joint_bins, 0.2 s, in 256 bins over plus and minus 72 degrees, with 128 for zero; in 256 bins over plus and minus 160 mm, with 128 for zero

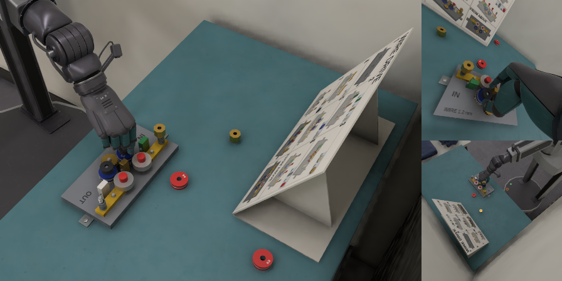R joints 3 81 26 -4 -44 6, 659 -30 69, -1 0 -100, 99 -13 -1, 13, tips 15 24 122, 15 71 123, 7 33 82, -8 29 75, -18 31 67. Torso joints 703. Base. Camera 1230 -417 890, -41 48 -77, 75 66 1

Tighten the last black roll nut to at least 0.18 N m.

136 129 141 164 118 66 38 128 128 128 128 128 128 128 128 129 128 129 129 128 128 128 128 128 128 128
